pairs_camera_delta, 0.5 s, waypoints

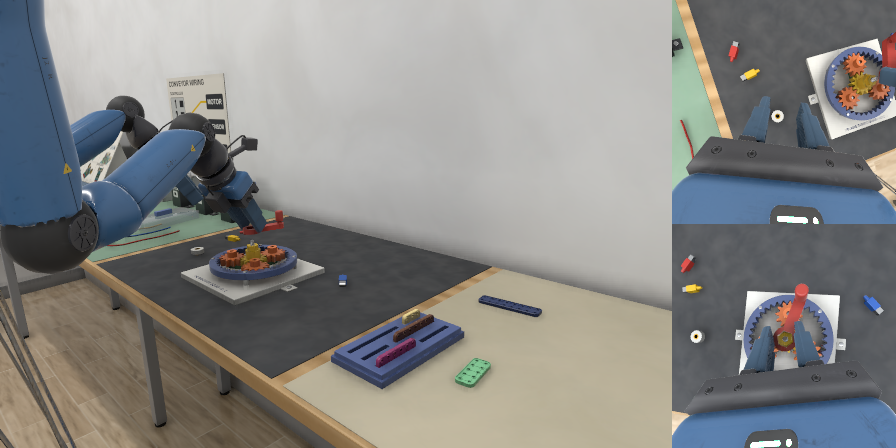R -168 -3 985, 34 66 67, 84 11 -53, 30. L -320 -64 1122, 55 75 37, 29 24 -93, 39. Base. Camera 360, -4 -96 -26

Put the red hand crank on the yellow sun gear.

R: position x=-1 y=+12 z=+4 rotation rx=+0.2 ry=-0.6 rz=+0.2 grip=-30 | L: position x=+0 y=+0 z=+0 | base forward=+0 left=+0 turn_left=+0.0
